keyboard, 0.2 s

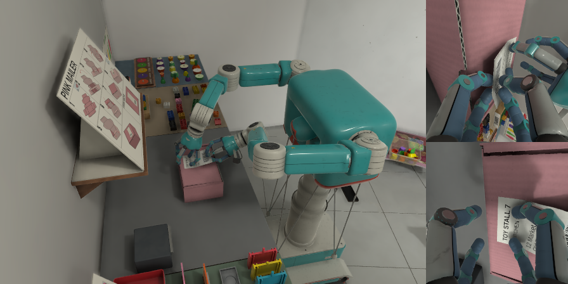R -109 838 903, -33 94 -7, 79 24 -56, 55, tips 0 -35 123, 34 0 123, 0 33 123, -35 0 123. L -12 836 926, -87 48 -5, -24 -52 -82, 14, tips 0 13 123, 14 0 123, 0 -14 123, -12 0 123. Base. Camera 1721, 0 64 77, 100 0 0

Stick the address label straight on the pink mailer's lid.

R> z7 middle 0 1 0 L> d6 r1 w1 x14 index -2 0 -1
